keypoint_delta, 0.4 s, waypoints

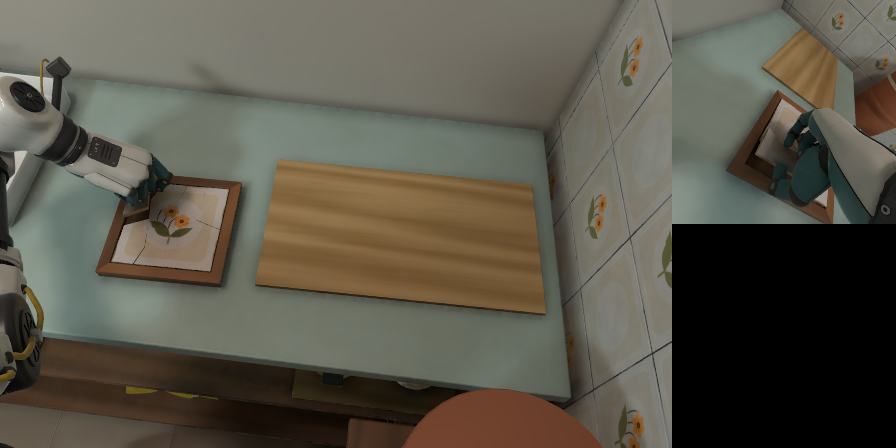R -275 731 503, 0 100 7, 100 0 -6, 14, tips 17 26 107, 18 66 108, 6 45 63, -10 43 56, -22 42 50. Base. Camera 779, 4 85 52, 100 -4 0

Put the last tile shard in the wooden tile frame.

R494511499513501501485501501t500508496i501491496m500500500r500500500l500500500 B500500500
